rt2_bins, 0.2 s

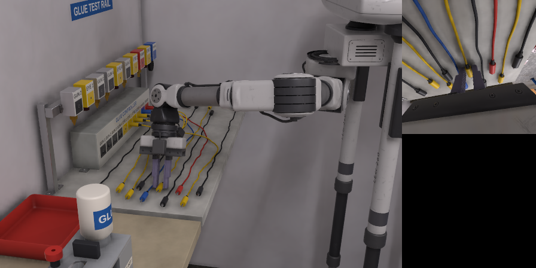R 698 180 15, 7 35 -93, -98 20 1, 16. Base. Camera 588 1285 573, 1 -93 -36, -100 0 -1

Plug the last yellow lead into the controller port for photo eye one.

0 128 128 128 128 128 128 254 128 128 128
